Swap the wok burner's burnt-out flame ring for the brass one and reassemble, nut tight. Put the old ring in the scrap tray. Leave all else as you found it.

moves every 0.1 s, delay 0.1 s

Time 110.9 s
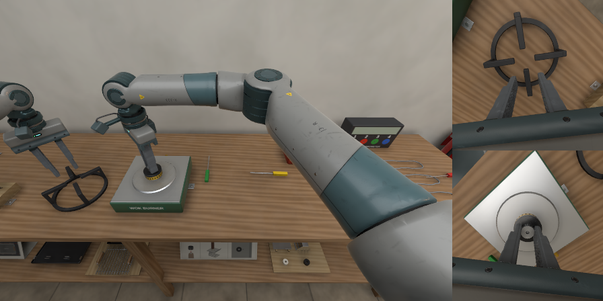C541 R438613359500600500450500587025e524543347 L363618361500600500428500430042e352552276 E485540

R502499499500574500500
R501499499500574500500
R501499499500574500500
R501499499500574500500
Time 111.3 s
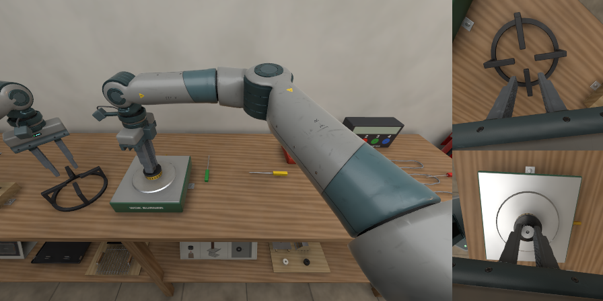C541 R438612359500600500531500595024e523540347 L363617361500600500428500430042e352552276 E485540

R501499500500574499500
R501499500500574499500
R501499500500573500500
R501499500500573500500
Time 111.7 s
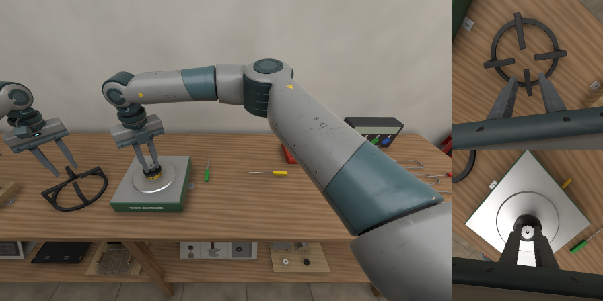C541 R438612359500600500591500541024e523538347 L363617361500600500428500430042e352552276 E485540

R501499500500574500500
R502499500500574500500
R502499500500574500500
R502499500500570499500
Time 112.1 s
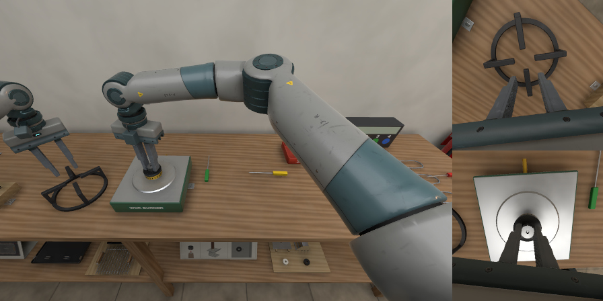C541 R438612359500600500591500460024e523535346 L363617361500600500428500430042e352552276 E485540

R502499500500551499500
hold
hold
hold
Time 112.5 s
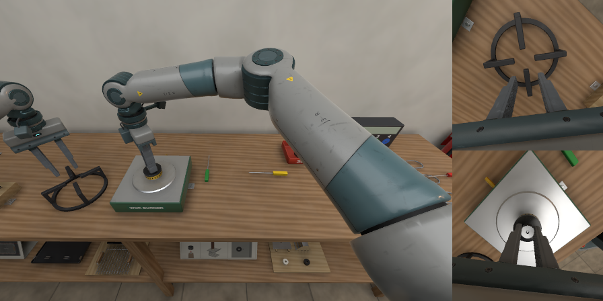C541 R438612359500600500558500419024e522534346 L363617361500600500428500430042e352552276 E485540

hold
hold
R502499500500477500510
R502499500500454500508
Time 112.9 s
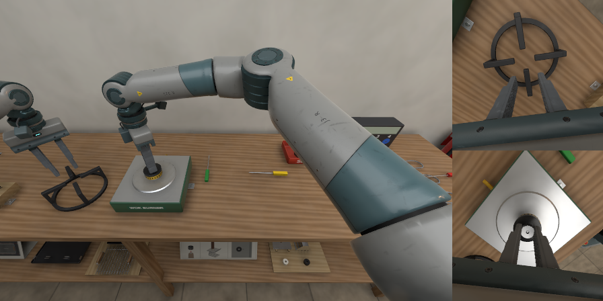C541 R438612359500600500558500418024e522534346 L363617361500600500428500430042e352552276 E485540

R502499500500436500500
R501499498500429500500
R501499498500427500500
R501499498500426500500
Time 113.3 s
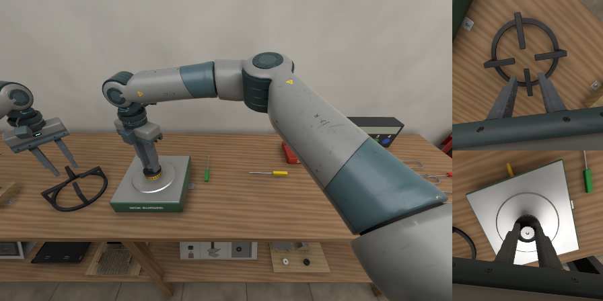C541 R438612359500600500596500474032e523537346 L363617361500600500428500430042e352552276 E485540

R501499499500426500500
R502499499500427501500
R502499499500427501500
R502499499500427501500
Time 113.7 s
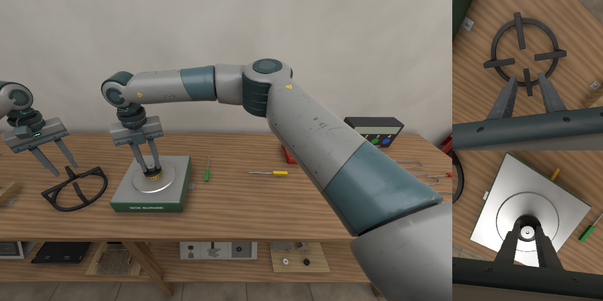C541 R438612359500600500584500554032e523540347 L363617361500600500428500430042e352552276 E485540

R501499499500426500500
R501499499500426500500e496504499
R501499499500426500500
R501499499500426500500
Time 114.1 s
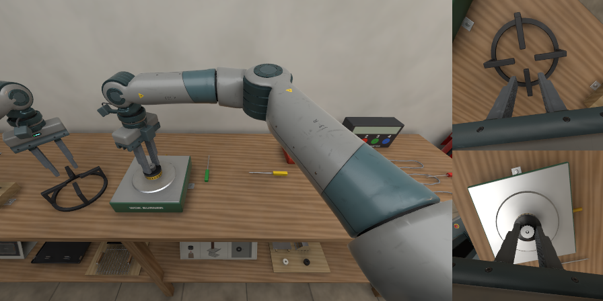C541 R438612359500600500517500599032e523541347 L363617361500600500428500430042e352552276 E485540

R501499499500426500500
R501499499500426500500
R501499499500427500500
R502499499500427500500
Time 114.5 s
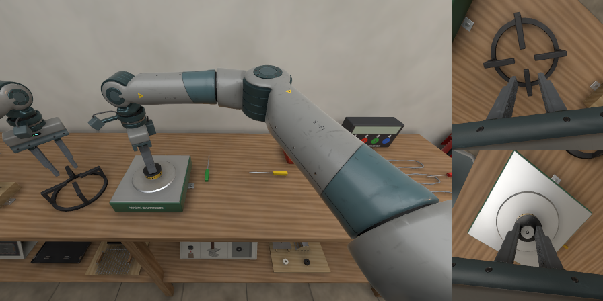C541 R438612359500600500438500578032e523543347 L363617361500600500428500430042e352552276 E485540

R501499499500427500500
R501499499500426500500
R501499499500426500500
R502499499499426500500
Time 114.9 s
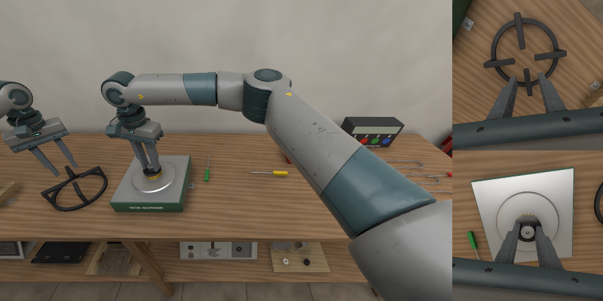C541 R438612359500600501400500507032e523544347 L363617361500600500428500430042e352552276 E485540

R502499499499426500500
R502499499500434500500
R501499499500473500500
R501499499500517500488
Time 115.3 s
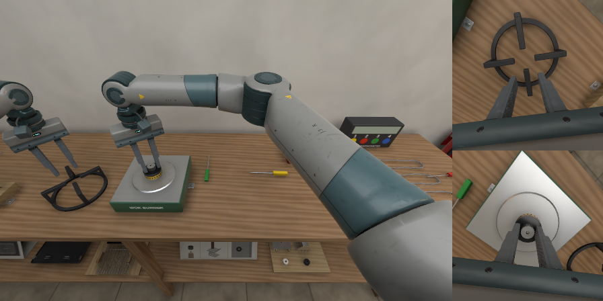C541 R438612358500600500425500434032e523546348 L363617361500600500428500430042e352552276 E485540

R501499499500551500500
R501499499501567500500
R501499499501572500500
R501499499500573500500
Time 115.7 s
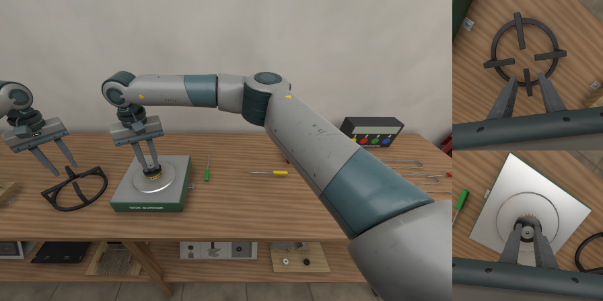C541 R438612358500600500402500480024e523545347 L363617361500600500428500430042e352552276 E485540

R501499499500573500495
R502499499500574500500e497495499
R502499499500574500500
R502499499500574500500
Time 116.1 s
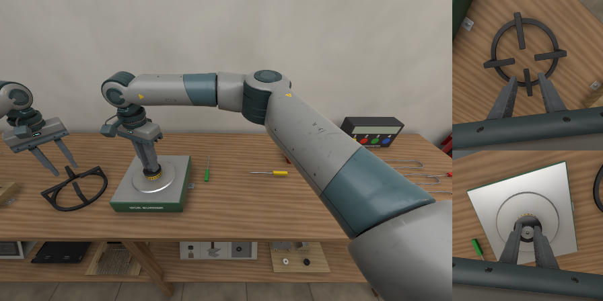C541 R438612358500600500419500559024e523544347 L363617361500600500428500430042e352552276 E485540

R502499499500574500500
R502499499500574500500
R502499499500574500500
R502499499500573500500
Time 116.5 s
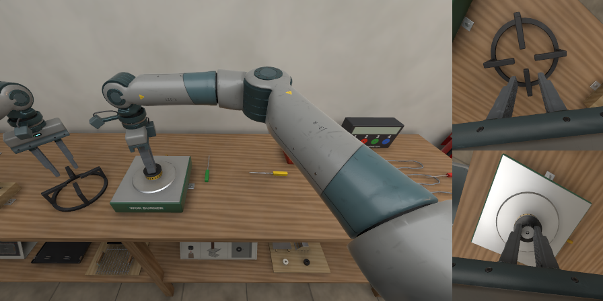C541 R438613359500600500490500600024e523542347 L363617361500600500428500430042e352552276 E485540

R502499499500573500500
R502499499500574500500
R502499499500574500500e496494498
R502499499500574500500
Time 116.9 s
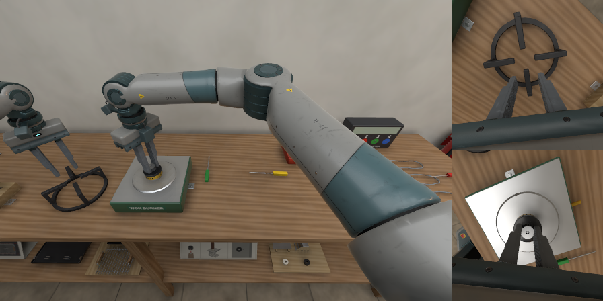C541 R438613359500600500567500574024e523540347 L363617361500600500428500430042e352552276 E485540

R502499499500574500500
R502499499500574500500
R502499499500574500500
R502499499500573500500
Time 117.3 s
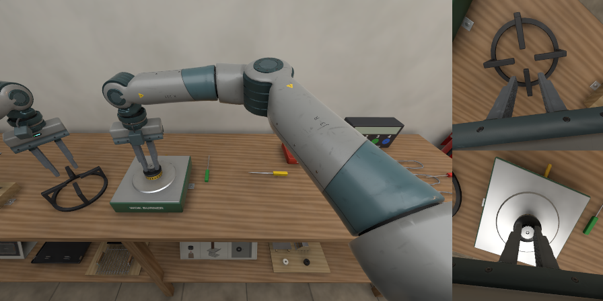C541 R438613359500600500600500500024e523537346 L363617361500600500428500430042e352552276 E485540

R501499499500573500500
R501499499500570500500
R501499499500551500500e495493497
hold
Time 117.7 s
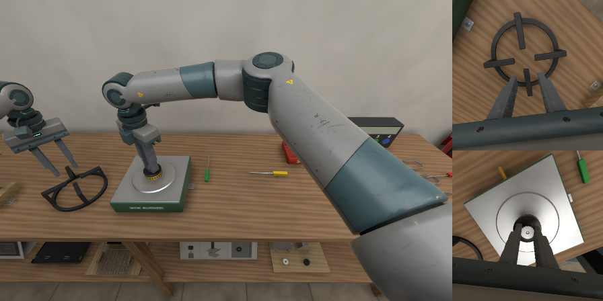C541 R438613359500600500569500428024e522534346 L363617361500600500428500430042e352552276 E485540

hold
hold
hold
hold
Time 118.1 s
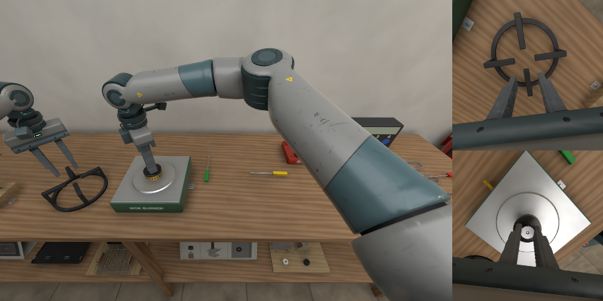C541 R438613359500600500557500418024e522534345 L363618361500600500428500430042e352552276 E485540

R501499499500478500510
R501499499500455500508
R501499499500437500500
R502499499500431500500
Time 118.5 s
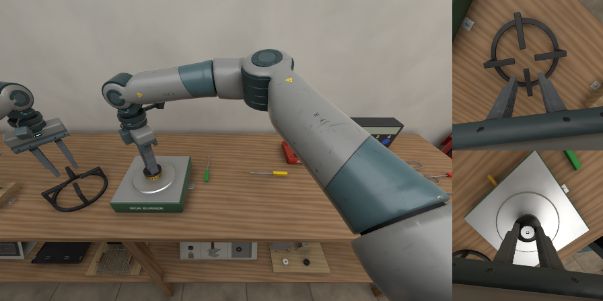C541 R438613359500600500578500438032e522535346 L363618361500600500428500430042e352552276 E485540

R502499499500429500500
R502499499500428500500
R501499499500428500500
R501499499500428500500
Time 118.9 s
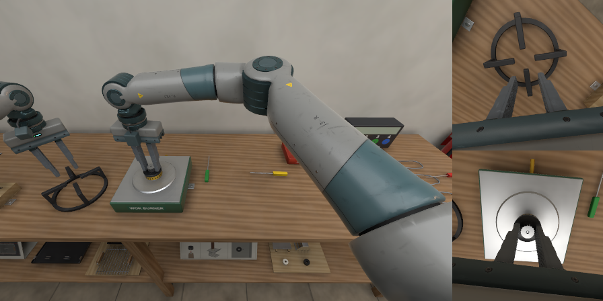C541 R438613359500600500599500513032e523538347 L363618361500600500428500430042e352552276 E485540

R501499499500428500500
R501499499500428500500
R502499499500428500500
R502499499500428500500
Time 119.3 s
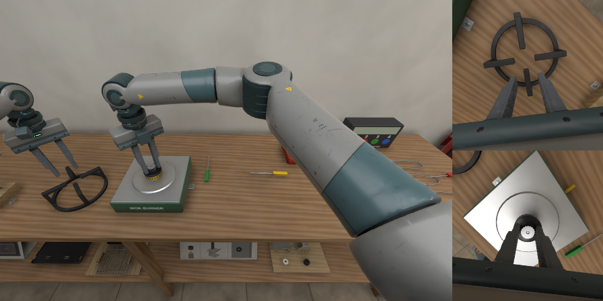C541 R438613359500600500558500581032e523541347 L363618361500600500428500430042e352552276 E485540

R502499499499428500500
R501499499499434500500
R501499499500468500500
R501499499500507500469
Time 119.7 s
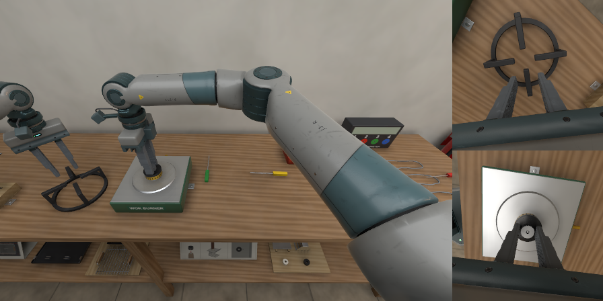C541 R438613359501600500485500599032e523543347 L363618361500600500428500430042e352552276 E485540

R501499499500537500500
R501499499500551500500
R501499499500555500500
R501499499500555500500
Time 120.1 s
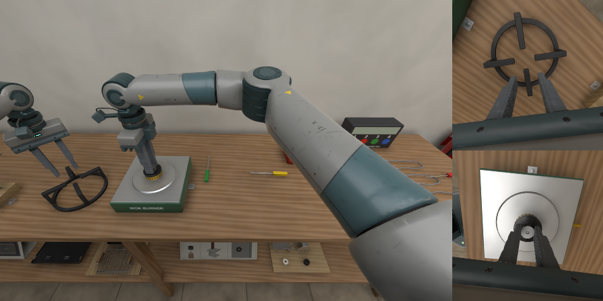C541 R438613359500600500521500598025e523542347 L363618361500600500428500430042e352552276 E485540

R501499499500549500500
R502499499500542500500e498494498
R502499499500537500500
R502499499500535500500
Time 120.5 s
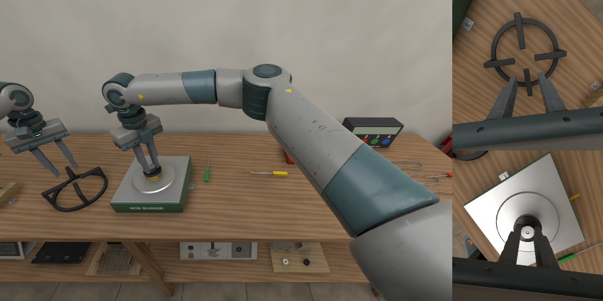C541 R438613359500600500569500572025e523540347 L363617361500600500428500430042e352552276 E485540

R501499499500534500500
R501499499500533500500
R501499499500533500500
R501499499500533500500
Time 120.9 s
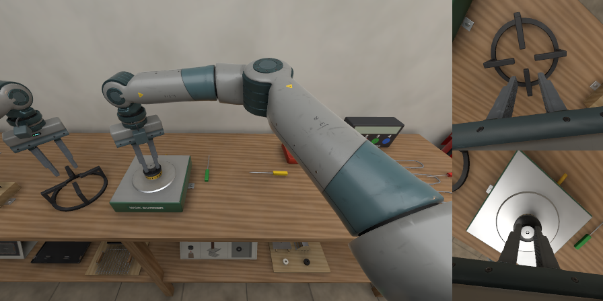C541 R438612359500600499591500541025e523538346 L363617361500600500428500430042e352552276 E485540

R501499499501533500500
R502499499501533500500
R502499499500533500500
R502499499500534500500
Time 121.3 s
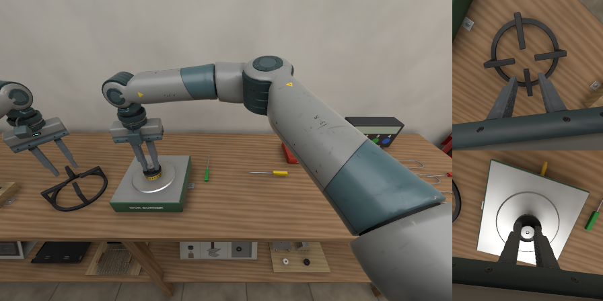C541 R438612359500600500600500504025e523537346 L363617361500600500428500430042e352552276 E485540

R502499499500534500500
R501499499500533500500
R501499499500533500500
R501499499500533500500
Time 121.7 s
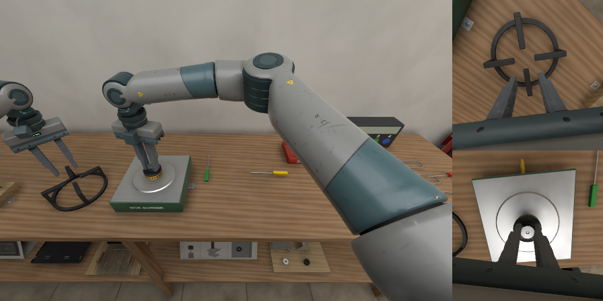C541 R438612359500600500594500467025e523535346 L363617361500600500428500430042e352552276 E485540

R502499499500534500500
R502499499500534500500
R502499499500533500500
R502499499500532500500
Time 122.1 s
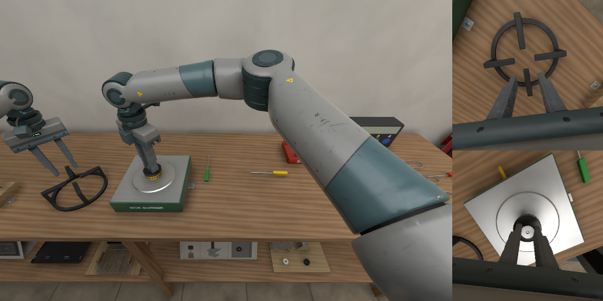C541 R438612359500600500575500434023e523534346 L363617361500600500428500430042e352552276 E485540

R502499499500523500500
hold
hold
hold
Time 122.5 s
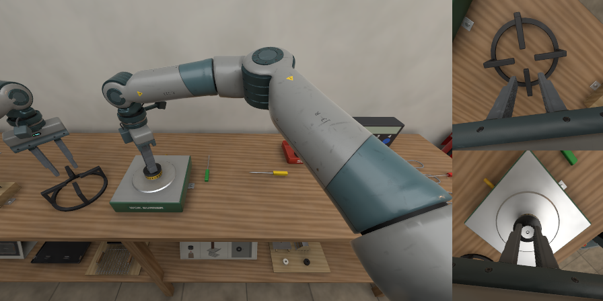C541 R438612358500600500558500419023e523533345 L363617361500600500428500430042e352552276 E485540

R502499499500502500500
R502499499500500500500
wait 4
R502499499500504500500 L502509499
R502499499500508500500 L502519499
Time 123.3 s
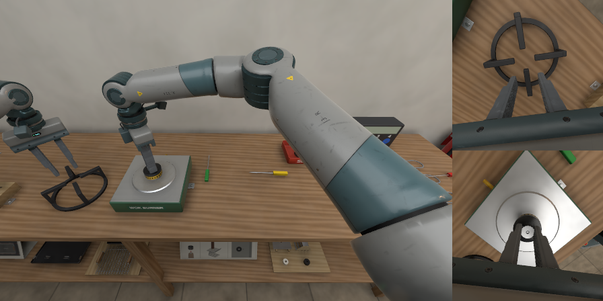C541 R438612359500600500557500418023e523533345 L363617361500600500428500430042e352552276 E485540

R502499499500512500500 L502524499
R502499499500514500500 L501520499
L501513499
hold
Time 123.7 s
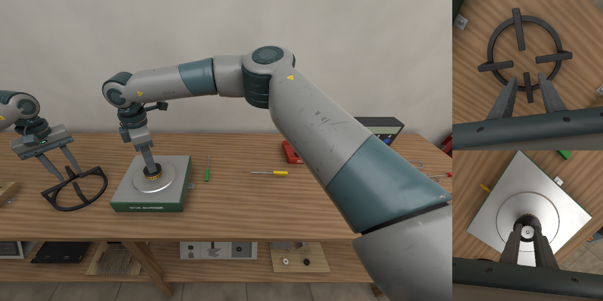C541 R438612359500600500547500412023e523533345 L364625361500600500428500430042e352555276 E485540

hold
hold
R501499499500502500500
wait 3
L502498499
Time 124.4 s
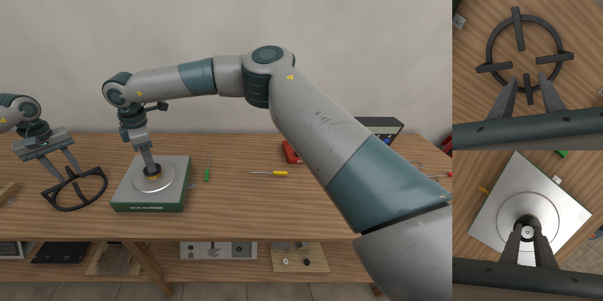C541 R438612359500600500546500411023e522533345 L363625361500600500428500430042e352556276 E485540

L503498499
hold
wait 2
R502499499500507500500
R502499499500512500500
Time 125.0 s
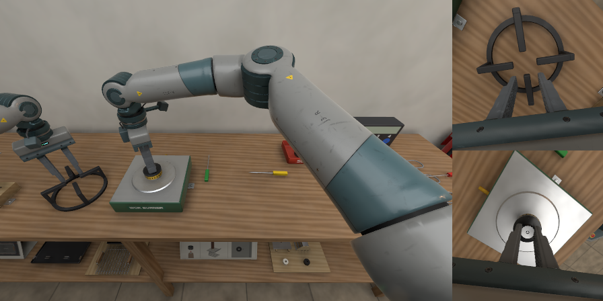C541 R438612359500600500545500411023e522533345 L364625361500600500428500430042e352556276 E485540

R502499499500517500500
R502499499500517500500
R501499499500513500500
hold
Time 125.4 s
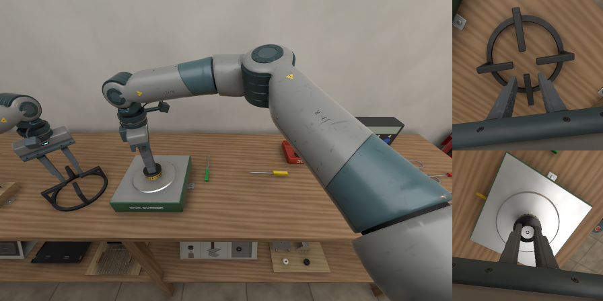C541 R438612359500600500531500405023e522532345 L364625361500600500428500430042e352556276 E485540

R501499499500505500500
hold
hold
hold
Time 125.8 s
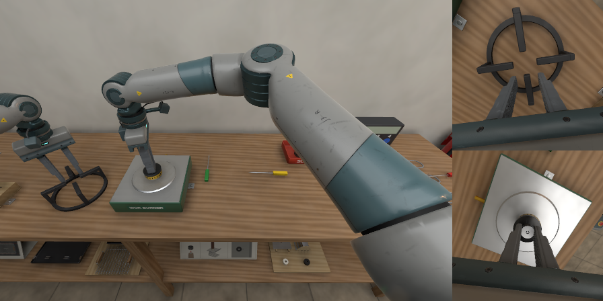C541 R438612359500600500528500404023e522532345 L364625361500600500428500430042e352556276 E485540

R502499499500502500519 L501499499500500500460
L501499499500500500460
L501499499500500500467
hold
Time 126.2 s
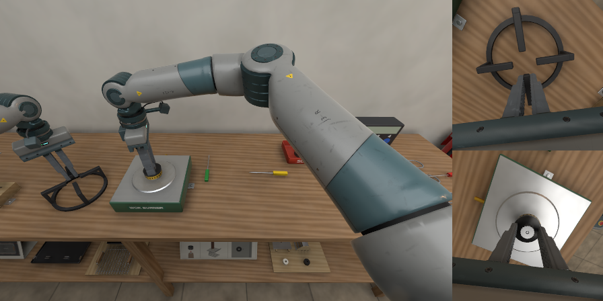C541 R438612358500600500527500404042e522532345 L364625361500600500428500430012e352556276 E485540

hold
hold
R502490499 L502491499
R504475499500499500500 L502477500
R515463498500497500538 L507458500
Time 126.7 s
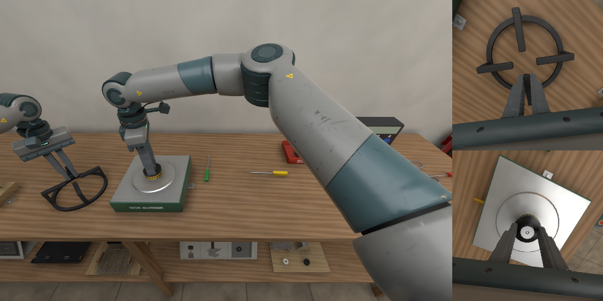C541 R439611358500600500526500404042e523530345 L364625360500600500428500430012e352555276 E485540

R532457496500495500500 L515440500
R550463494500493500500 L528433500
R563473494500493500500 L540435502
R570484494500492500500 L551445503
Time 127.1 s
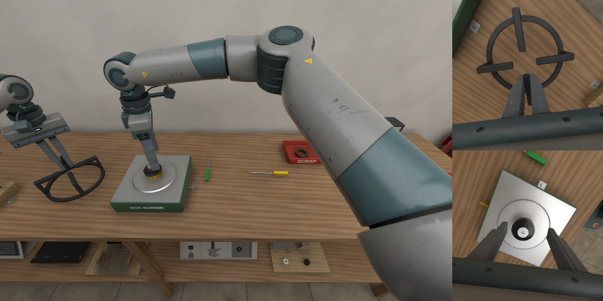C541 R449599358500600500532500405080e537522346 L369608361500600500428500430012e354547278 E485540

R573492493500492500500 L560457504
R574496493499492500500 L566469504e521484524
R574498492499492499500 L571478503e524487527
R574499492499492499500 L573486503e527491530
